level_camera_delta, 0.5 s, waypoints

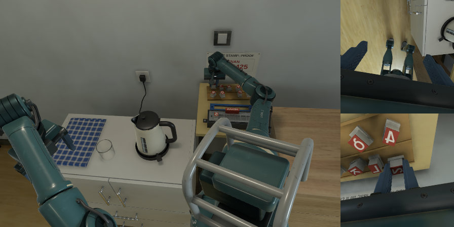R 173 884 1011, 3 97 24, -100 1 9, 22. L -358 534 326, 0 100 0, 48 0 88, 110. Base. Camera 934, -6 74 67, 100 8 0

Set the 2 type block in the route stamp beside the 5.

R501440435501548500478 L501500500 B500500501
